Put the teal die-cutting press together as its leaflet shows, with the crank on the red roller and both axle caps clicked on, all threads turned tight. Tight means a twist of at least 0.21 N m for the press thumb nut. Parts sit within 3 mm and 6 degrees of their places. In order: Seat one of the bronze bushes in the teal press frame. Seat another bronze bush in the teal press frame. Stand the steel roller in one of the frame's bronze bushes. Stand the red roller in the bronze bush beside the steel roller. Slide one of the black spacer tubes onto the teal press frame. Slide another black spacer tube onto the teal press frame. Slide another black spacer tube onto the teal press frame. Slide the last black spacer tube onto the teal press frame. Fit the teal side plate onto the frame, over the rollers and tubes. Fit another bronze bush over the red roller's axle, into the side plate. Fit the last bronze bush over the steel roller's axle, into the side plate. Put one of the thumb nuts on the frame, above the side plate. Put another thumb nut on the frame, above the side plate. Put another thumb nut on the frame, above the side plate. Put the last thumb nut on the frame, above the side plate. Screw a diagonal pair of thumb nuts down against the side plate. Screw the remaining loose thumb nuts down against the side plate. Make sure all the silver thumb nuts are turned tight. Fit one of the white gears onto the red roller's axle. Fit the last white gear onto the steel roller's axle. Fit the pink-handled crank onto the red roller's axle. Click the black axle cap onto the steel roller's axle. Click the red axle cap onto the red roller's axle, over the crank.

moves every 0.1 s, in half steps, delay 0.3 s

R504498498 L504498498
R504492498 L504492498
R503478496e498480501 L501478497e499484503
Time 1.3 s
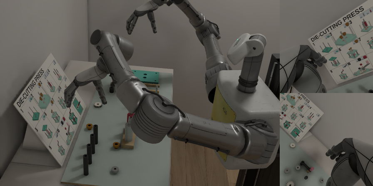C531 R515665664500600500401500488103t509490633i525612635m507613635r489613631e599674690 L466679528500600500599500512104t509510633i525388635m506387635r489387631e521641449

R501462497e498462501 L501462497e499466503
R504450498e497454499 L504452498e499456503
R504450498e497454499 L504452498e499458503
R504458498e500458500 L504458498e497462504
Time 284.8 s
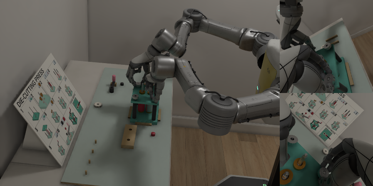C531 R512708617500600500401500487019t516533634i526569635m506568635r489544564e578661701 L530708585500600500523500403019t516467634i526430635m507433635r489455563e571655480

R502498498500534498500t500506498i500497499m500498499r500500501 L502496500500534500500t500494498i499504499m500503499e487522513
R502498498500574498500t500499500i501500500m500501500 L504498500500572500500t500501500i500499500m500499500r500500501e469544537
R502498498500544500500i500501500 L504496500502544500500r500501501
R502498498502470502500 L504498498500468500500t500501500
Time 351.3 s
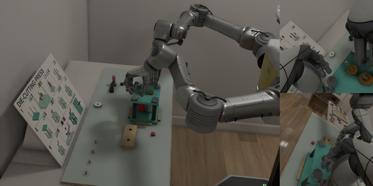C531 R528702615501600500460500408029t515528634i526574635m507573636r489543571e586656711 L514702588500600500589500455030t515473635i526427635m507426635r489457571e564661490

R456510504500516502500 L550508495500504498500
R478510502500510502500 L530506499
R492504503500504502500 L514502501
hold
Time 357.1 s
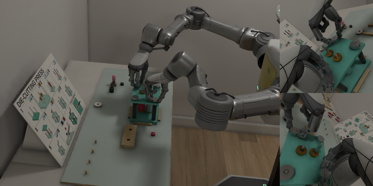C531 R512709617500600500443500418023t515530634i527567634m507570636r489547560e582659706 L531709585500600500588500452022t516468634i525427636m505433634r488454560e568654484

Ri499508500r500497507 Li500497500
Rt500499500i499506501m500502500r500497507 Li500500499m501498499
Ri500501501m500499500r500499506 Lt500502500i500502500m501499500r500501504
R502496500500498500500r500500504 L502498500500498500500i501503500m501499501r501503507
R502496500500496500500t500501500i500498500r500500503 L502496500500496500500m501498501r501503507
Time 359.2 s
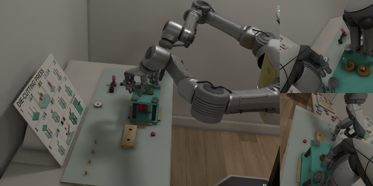C531 R534703615499600500441499419030t515527634i526574635m507574635r489544572e590654714 L510702588500600499575499434030t515472634i526427635m507426635r489457571e566652489

R500522500502460500500 L502524500502464500500
R500520500500460500500 L502520500500462500500
R502512500500462500500 L502514502500462500500
R504506500500464498500 L504508502500462500500
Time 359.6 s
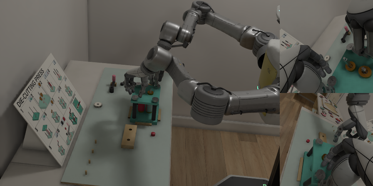C531 R533705615500600501454500411030t515527634i526574635m507574635r489544572e588656713 L510705588500600500583500445030t515472634i526427635m507426635r489457571e565654490

R502502500500464498500 L504504500498464500500
R502502500500464500500 L502500500498464500500e487492531
R502500500500464500500 L502500502498464502500
R502500500500464500500t500501500i500499500m500499500 L502500502500464502500t500499500i500502500m500501500
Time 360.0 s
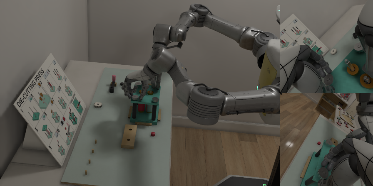C531 R533708615500600500481500402030t515527634i526574635m507574635r489544572e586659711 L510708588500600501595500470030t515472634i526427635m507426635r489457571e562656494

R500500500500462500500t501504500i500496500m500495500e479512474 L502500500500464500500t501496500i500505500m500504500
R500500498500466500500i500496500 L502498500498466500500i500505500
R502498498500480500500t501504500i500495500m500495500 L504498502498480500500i500503500m500504500
R502500500502496500500t501503500i500501500m500501500 L504500502t500502500i500500499m500504500
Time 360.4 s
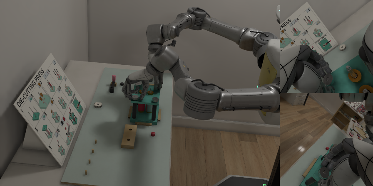C531 R533709615500600500508500400029t515528634i526574635m507573635r489544572e582662707 L509709588499600501600501497028t515472634i526428635m507427635r489457571e560655500

Rt500506499i500497499m500497499r500500499 L504498500500502500500t500496499i499504499m500502499
R504498502502504500500t501518494i499491497m499491496r500500497 L504500500500504500500t501483495i498511497m500508497r500500498
R504498502500504500500t503529489i498484495m499485494 L504500500500506500500t503471490i497517495m499513494r500500497
R502498500500504500500t503530488i497484495m499484493r500500497 Lt503469488i497518494m499515493r500500497
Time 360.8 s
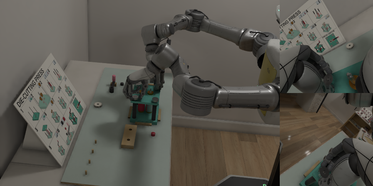C531 R533709615500600500520500402023t515531634i526571636m507570635r489544572e581662705 L509709588499600500600501509024t515470634i526429635m507430635r489457571e559654503

Rt503530487i497483494m499484493r500500497 Lt503470488i497518494r500500497
Rt503530487r500500497 Lt503470488r500500497
Rt502527489i498484495m500487494r500500497 L502498500t503471488r500500497
Rt503530488i497483495m500485494r500501497 Lt503471488r500499497
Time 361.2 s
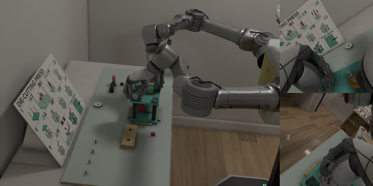C531 R533709615500600500517500402019t516534634i526570635m507568635r489544568e581662706 L510709588499600500600501506019t516466633i526431635m506432634r489457568e559655502

R504498500500504500500t502527489i497484495m500487494r500501497 L502498500500504500500t502470488m500514494r500499497
R506498499500520500500t502529488m500486494r500501497 L502498500500520500500t502470488r500499497
R506498499500536500500t502527490m500487495r500501497 L502498500500536500500t502470488
R504498500500548502500t501523492i498488496m500489496 L502498500500548500500t501477492i498515495m499510496r500499498
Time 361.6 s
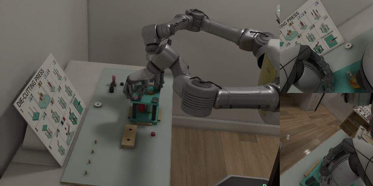C531 R533709615500600500517500401018t516534634i526569635m506567635r489544564e582662706 L510709588499600500600501506019t516466633i526431635m506432634r489456564e559655502

R504498502500550502500t502526490i498487495m499487494r500501499e522476524 L502498500500550500500t501477491
R504498500500534500500t502529488i498486495m499485493 L502498500500532500500t502473489i498517494m500512495r500499499
Rt502531487i498486495m499483492 L502498500502512500500t502470488i497519494m501513495r500499499
R500498502t502532487 Lt502471488i497520493
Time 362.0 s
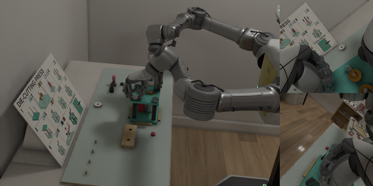C531 R534709615500600501490501401019t516533634i526568635m507568635r489546561e586658711 L510709588500600500598500478019t516466633i526431635m506432634r489455561e562656495

Rt502532487 L502498504500502500500t502470488m500511495
Rt502532487 Lt502470488
Rt502532487 Lt502470488
Rt502532487 L504498504t502470488m500510496
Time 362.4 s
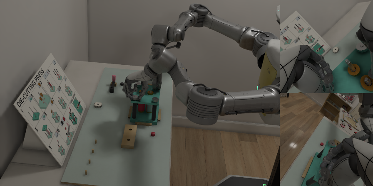C531 R534709615501600501481501402018t516533634i527567634m508569635r489546560e586657711 L509709587500600500595500469018t516466633i527431636m507434634r489454560e563656494

Rt503531487 Lt502470488
Rt503531487 Lt502470488
Rt503531487 Lt502470488
Rt503531487 Lt501470488
Rt503531487 Lt501470488
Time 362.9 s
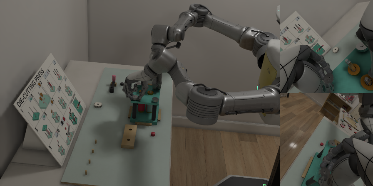C531 R534709615500600500481501402018t516533634i527567635m508569635r489546560e586658711 L509709587500600500595500469018t516466633i527431636m506434634r489454560e563656494

Rt503531487 Lt501470488
Rt503531487 Lt501470488
R500498504500516502500t503531487 L504498504500512500500t501470488e502494498
R502498504500538502500t503531487 L504498504500534500500t501470488
R502498502500540500500t503531487 L504498504500538500500t501470488m500509496
Rt503531487 L505498506502522500500t501471488i496521492
Rt503531487i496488496m498482492 Lt501471488i496522492
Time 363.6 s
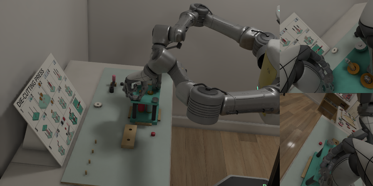C531 R534709615500600501469501405018t516533633i527567635m508569635r489546560e588656713 L509709587499600500591500459017t516466633i527430636m506435634r489454560e564655492

Rt503531487 Lt501471488
Rt503531487 Lt501471488
R498498504500516502500t503531488 Lt500485495i499512497m500504498
R498498504500538502500t503531488 Lt500501500i501500500m500501500
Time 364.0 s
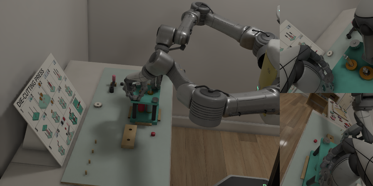C531 R534709615501600500461501408018t516533633i526566635m507570635r489546560e588656713 L509709587499600501587501451017t516465633i526429636m506435634r489454560e564656490

R498496504500540500500t503531488 Li500499500m500499500
R496496504498524500500t503530487m500481491
Rt502530487 Lt500500499i499500500m500499500
R500498502500502502500t502531487m499482492 Lt500501500i500499500m500499500
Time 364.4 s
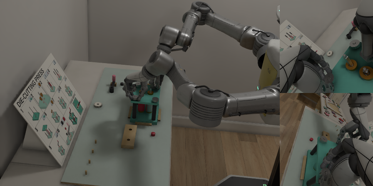C531 R534709615501600500445501417018t516534634i526567635m506570635r489546560e589655714 L509709587499600501587501451020t516467634i526428636m506434635r489454560e564656490

Rt502531487 Lt500503500i500495500m500496500
Rt502531487 Lt499503500m501495500
R500498502500514500500t502531487 Li500497500m501496499
R500498502500536500500t502530487i498486495 Lt500501500i500501500
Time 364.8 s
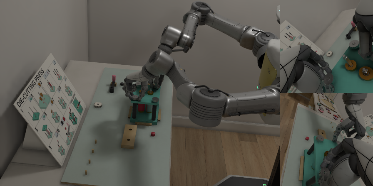C531 R534709615500600500442500419018t516534634i526567635m507569635r489546560e589656714 L509709587499600501587501450024t515469633i526426636m505431635r489454560e564656490

R500498502500538500500t502530487 Lm500501500
R502498502500522500500t502530487
Rt502531487
Rt502530487
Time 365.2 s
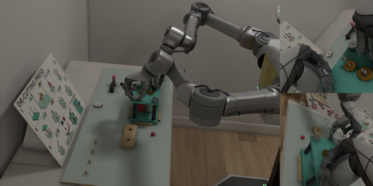C531 R534709615500600499428500430018t516534634i527567635m506569635r489546560e589656714 L509709588500600501587501450029t515471633i526424636m506428634r489454560e564656491

Rt502530487
R502498500502514500500t502530488 L502498500498514500500
R502498500502536500500t502530488 L502496500498536500500
R502498502500540500500t502530487e489500485 L502496498500538500500
R500498502500524502500t502530487 L500496498502520500500
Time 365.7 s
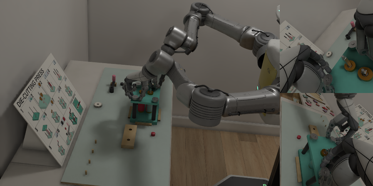C531 R534709615500600499426500433018t516534633i527567635m506569635r489546560e588657714 L509709588500600501586501449029t515471633i526425636m506429634r489454560e564655490

Rt502530488i497489496
Rt502530488m499480491 L502498504
R499498506t502530488
R499498506502514500500t502530488 L502500500500512500500
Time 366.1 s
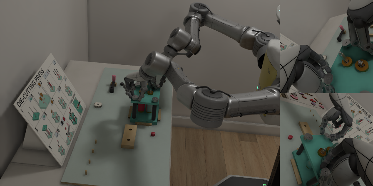C531 R534709614500600500414500449017t516534633i527565634m507570635r489546560e587657712 L509708587500600501574501433029t515471633i526425636m506429635r489454560e565655489

R499498506502536500500t502530488 L502500500500534500500
R500498504500540500500t502530488 L502498502500538500500
R500498504500524500500t501530488i496489496 L502498502500522500500
Rt501530488 Lm500501500
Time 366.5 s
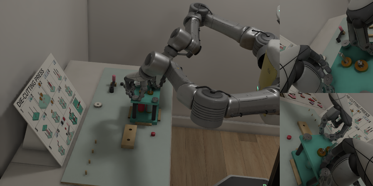C531 R534709614500600500411500455017t516534633i527565634m506570635r489546560e586657710 L509708587500600500569501428029t515471633i526425636m506429634r489454560e566655488

Rt501530488
Rt501530488 Lm500502499
Rt501530488
Rt501530488
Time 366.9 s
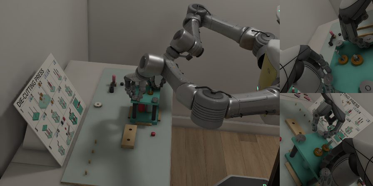C531 R534709614500600500405500468017t516534633i526565635m506570635r489546560e585657709 L509708587500600501559501419028t515471633i526425636m506429634r489454560e566655488

Rt501530488 L502498504
Rt501530488
Rt501530488
Rt501530488 L504498502
Rt501530488
Rt500523491i498492497m500485493
Rt500508498i499497499m500495498
Rt500499500i500501500m500501500
hold
Rm500501500
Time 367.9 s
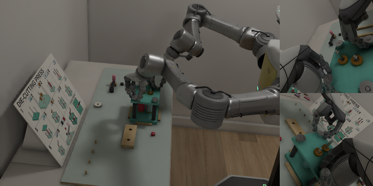C531 R534709614500600500405500468018t516533633i527566635m505570636r489546560e585657709 L509708587500600501559501419028t515471633i526425636m506429634r489454560e566655488

Rt500500499i499500500m500501500
Rt500498500i499502500m500503500
Rt499496500i499503500 Lm500502500
Ri500502499
Rt500498500
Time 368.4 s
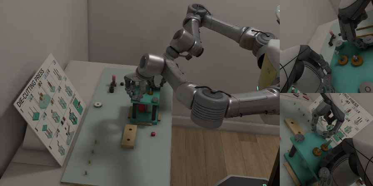C531 R534709615500600500405500469023t515531633i527569635m505572636r489546560e585657709 L509708588500600501559501419028t515471633i526425636m506429634r489454560e566655488

hold
Rt500501500
Rt500499500r500500501
Rt500500501i500501501m501500500r500498505
Rr500499506
Ri499501501r500499506
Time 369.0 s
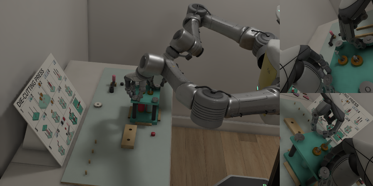C531 R534709615500600500405500468028t515528634i526572634m505574636r489546561e585657709 L509708588500600500559501419028t515471633i526425636m506430634r489454560e566655488

Ri499501500r500499506
hold
Lm500501499
Rr500500501
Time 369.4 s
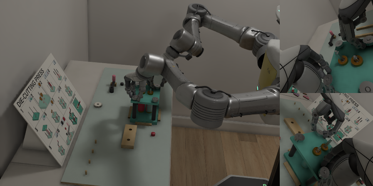C531 R534709615500600500405500468029t515528634i526573635m506574636r489544568e585657709 L509708588500600500559501419028t515471633i526425636m506430634r489454560e566655488

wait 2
R504498498500498500500 L502500500
R504496498500494500500
R502492500500494500500 L502500500500498500500
R500488502500494500500 L504498500500494500500
R497474510500492500500 L504494500500494500500
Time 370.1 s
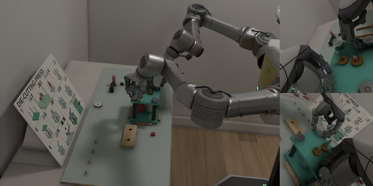C531 R534709614500600500405500467029t515528634i525574635m506574636r489544571e585657709 L509709588500600501559501419028t515471633i526425636m506430634r489454560e566655488

R490462521500486500500t500498500i500501500m500501500 L504488500500494500500
R480472540500476500500t499495500i500505501m500505500 L505472493m500502500e504480500
R471492557500468500500t499492500i500508501m500508500 L508456481500500500500
R468508565498464500500i500506500 L516450458500504500500m500501500r500500501
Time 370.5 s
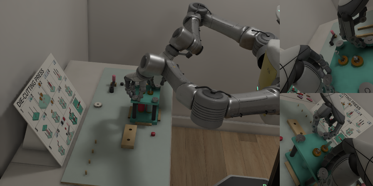C531 R533705616500600500408500462029t515528634i525574635m506574636r489544571e587654711 L509708588500600501561501421028t515471633i526425636m506429634r489454560e566655488

R466520566498464500500e531506533 L522452436i500501500m501497501r500502505
R466532564500464502500 L527458421500504500500t500501501m501496501r500501506
R466542562500464502500i500501500 L528464417500506500500r500501506
R466552564500462500500 L528468415r500501506
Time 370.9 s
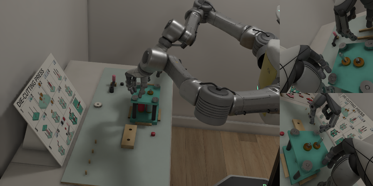C531 R527704628501600500419500441044t514521634i525581636m506582636r489544571e595654720 L512700581500600501561501421028t515471633i526425636m506431634r489454561e571649481

R464556566500462500500 L528466417498504498500i500501499m500499500
R466558566500464502500 L528466417498506498500r500501503
R468556561500466502500 L526466419500506498500
R475546549500470500500 L524472431500504498500r500500501
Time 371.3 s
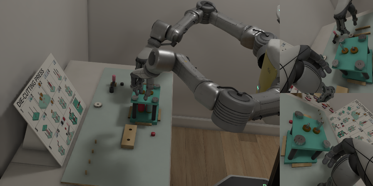C531 R519714641501600500439500421046t513520634i525582636m506582636r489544571e597659723 L517692564499600501559501419030t515472634i526426636m507427635r489456569e583645468

R483534536502478500500 L521478446
R492516521502488502500 L513488471500502498500
L505494489
hold
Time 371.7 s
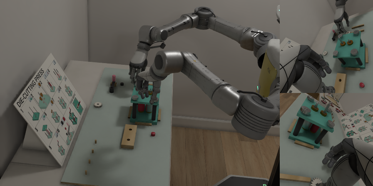C531 R512725653500600499459499409046t513520634i525582636m506582636r489544571e595667722 L522686548499600501556501417030t515472634i526427635m507426635r489456571e594643460

hold
hold
hold
R502498500
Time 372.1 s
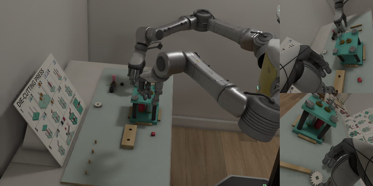C531 R512727655500600500462500408046t513520634i525582636m506582636r489544571e595667722 L523685546500600501555501417030t515472634i526427635m507426635r489456571e595643459

L502498500
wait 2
R500522500 L502498500
R500546502500502498500
R502548502
R502534500t501503500i500498500m500498500
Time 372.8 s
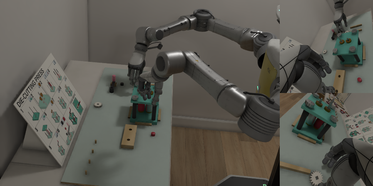C531 R511729655500600500462500408046t513520634i525582636m506582636r489544571e595668721 L523685546500600501555501417030t515472634i526427635m507426635r489456571e595643459

R502516500t501506500i500494500m500494500
R504506500t502509500i500491500m500491500
Rt502511500i500490500m500489500
Rt501505500i500494500m500494500
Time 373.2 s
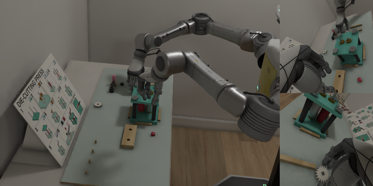C531 R511736655501600500461500408041t514522634i525579636m506580636r489544571e594672721 L523685546500600501555500417030t515472634i526427635m507426635r489456571e595643459

Rt500502499i500498499m500499499
Rt501508498i499497499m500497498r500500499
R502496502t501514496i499494498m500495497r500500497
R502490500t501515496i499493498m500493497
R502482500t501515496i499492498m500493498r500500497e496488496
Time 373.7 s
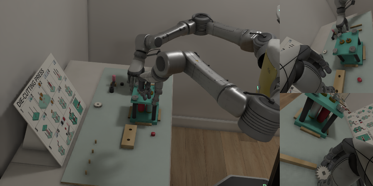C531 R511737655501600500461500408030t515527635i526573636m506573636r489544571e594673721 L523685546500600501555500417030t515472634i526427635m507426635r489456571e595643459

R502476500t501514496r500500497
R502472500t501514496i499492498r500500497
R502472500t501514497r500500497
R502482500t501514497r500501497
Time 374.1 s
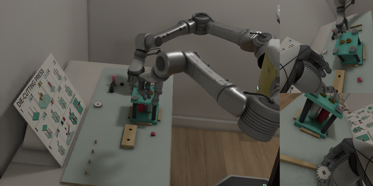C531 R511735655501600500461500408028t515529634i526573635m507573635r489544567e595670721 L523685546500600501555500417030t515472634i526427635m507426635r489456571e595643459

Rt501514497r500501497
Rt501514497r500501497
Rt501514496r500501498
R502494498t501514496
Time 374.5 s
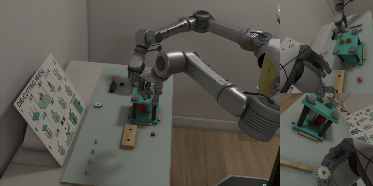C531 R511730655501600500461500408028t515528634i526573635m507572635r489544563e595669721 L523685546500600501555500417030t515472634i526427635m507426635r489456571e595643459

R504474482500504500500t501514496r500502499
R507450463500510500500t501514497
R507432445500516500500t501514497
R508426433500518500500t501514497e484454479
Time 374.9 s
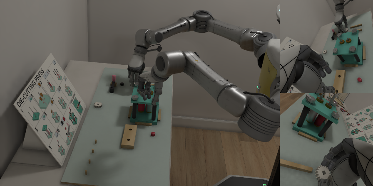C531 R511730655501600500460500408028t515529634i526573635m507572635r489546561e594668721 L523685546500600501555500417030t515472634i526427635m507426635r489456571e595643459

R509422429500518500500t501514497 Le496498504
R509422429500520500500t501514497
R511426425498520500500t501514496
R510432421498522500500t501514496
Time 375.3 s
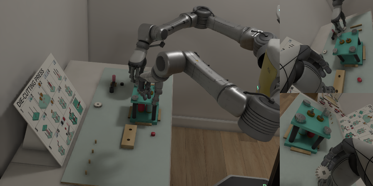C531 R513716642501600500450501413028t515528634i526573635m507572635r489547560e592658718 L523685546500600501555500417030t515472634i526427635m507426635r489456571e595643459

R510442417498524500500t501514496
R511450408500524500500t501514497
R513458404500526500500t501514497
R511466407498526502500t501514497e464474437
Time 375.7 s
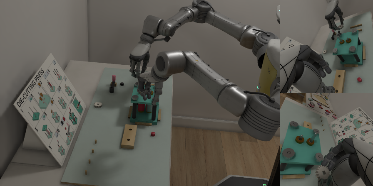C531 R514701626501600500437501423028t515529634i526573635m507572635r489547560e587650710 L523685546500600501555500417030t515472634i526427635m507426635r489456571e595642459

R509486429498520502500t501514497e471484449
R508504455498512500500t501514496
R506508479498506500500t501514496
Rt501514496
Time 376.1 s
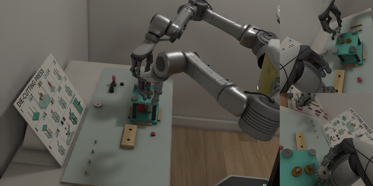C531 R516693606501600499424500435028t515528634i526573635m507572635r489547560e580644699 L523685545500600501555500417030t515472634i526427635m507426635r489456571e595642459

Rt501514497
Rt501514497
Rt501514497
Rt501514497
